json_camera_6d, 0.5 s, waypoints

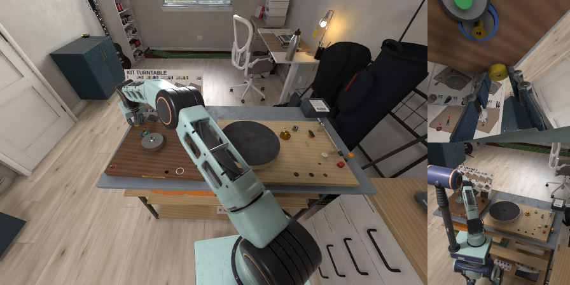R -417 -114 865, -33 30 90, -75 49 -44, 36. Base. Camera 641, 0 -67 -74
{"arm": {"position": [-0.417, -0.114, 0.865], "rotation": [0.565, 0.823, -0.062, -0.755, 0.485, -0.441], "gripper": 0.036}, "base": [0.000, 0.000, 0.000]}

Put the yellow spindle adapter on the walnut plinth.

{"arm": {"position": [-0.417, -0.117, 0.861], "rotation": [0.568, 0.820, -0.069, -0.755, 0.486, -0.440], "gripper": 0.051}, "base": [0.000, 0.000, 0.000]}
